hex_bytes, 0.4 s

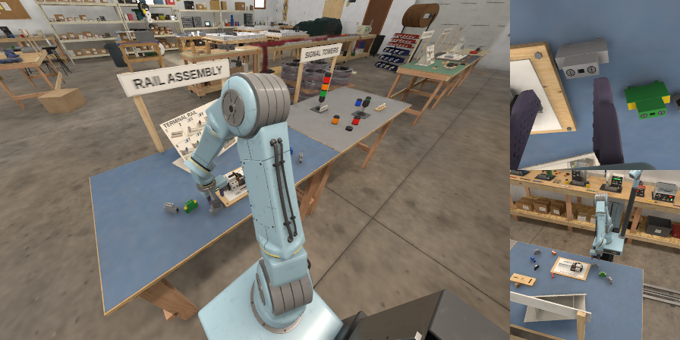R -178 554 423, 0 100 0, -72 0 -70, 48. Base. Camera 1522, 0 67 74, 100 0 0

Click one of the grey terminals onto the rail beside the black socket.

81984691D8037FD895550800800800
